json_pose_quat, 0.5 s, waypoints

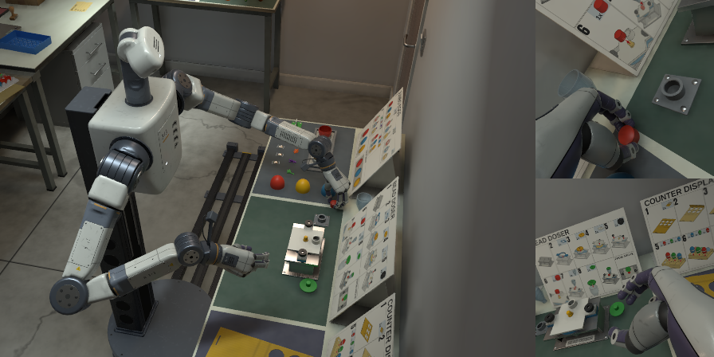R 444 -214 211, 31 75 -59, 92 -38 0, 41, tips 15 19 124, 24 75 126, 6 75 125, -10 41 65, -21 39 60. L 638 264 17, 0 0 -100, -82 58 0, 19, tips 15 -29 124, 24 -62 126, 6 -64 125, -10 -42 56, -22 -42 51. Base. Camera 667 -1271 1405, -14 75 -64, 98 19 2
{"right": {"position": [0.444, -0.214, 0.211], "rotation": [0.253, -0.741, -0.494, -0.378], "gripper": 0.041, "thumb": [0.015, 0.019, 0.124], "index": [0.024, 0.075, 0.126], "middle": [0.006, 0.075, 0.125], "ring": [-0.010, 0.041, 0.065], "little": [-0.021, 0.039, 0.060]}, "left": {"position": [0.638, 0.264, 0.017], "rotation": [0.001, 0.459, -0.888, -0.001], "gripper": 0.019, "thumb": [0.015, -0.029, 0.124], "index": [0.024, -0.062, 0.126], "middle": [0.006, -0.064, 0.125], "ring": [-0.010, -0.042, 0.056], "little": [-0.022, -0.042, 0.051]}, "base": [0.000, 0.000, 0.000]}

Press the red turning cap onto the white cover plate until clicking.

{"right": {"position": [0.443, -0.214, 0.212]}, "left": {"position": [0.631, 0.236, 0.062], "rotation": [0.001, 0.405, -0.914, -0.001], "gripper": 0.004, "thumb": [0.017, -0.047, 0.118], "index": [0.022, -0.050, 0.122], "middle": [0.006, -0.056, 0.122], "little": [-0.021, -0.041, 0.052]}}
